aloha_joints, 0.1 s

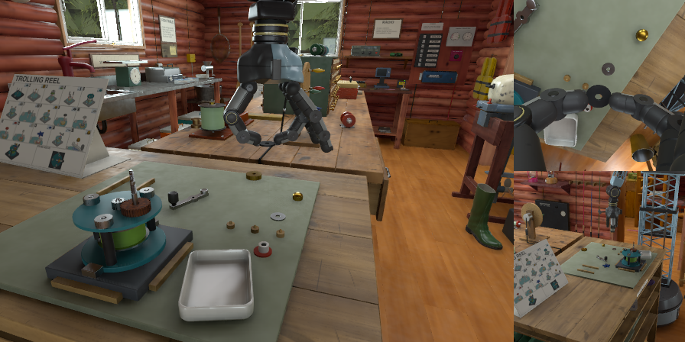R joints 3 64 -17 103 46 21 104, 660 -180 1066, 0 0 -100, -93 -36 0, 23, tips 0 -25 158, 30 107 170, 0 21 160, -30 106 170. Torso joints 936. Camera 551 377 1223, 21 -91 -35, -97 -23 1
[0.056, 1.109, -0.292, 1.789, 0.796, 0.366, 1.817, 0.15, 0.000, -0.025, 0.158, 0.030, 0.107, 0.170, 0.000, 0.021, 0.160, -0.030, 0.106, 0.170, 0.936]

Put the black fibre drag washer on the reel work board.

[0.149, 1.150, -0.247, 1.791, 0.824, 0.307, 1.762, 0.05, 0.000, -0.023, 0.157, 0.030, 0.107, 0.171, 0.000, 0.018, 0.158, -0.030, 0.106, 0.170, 0.936]
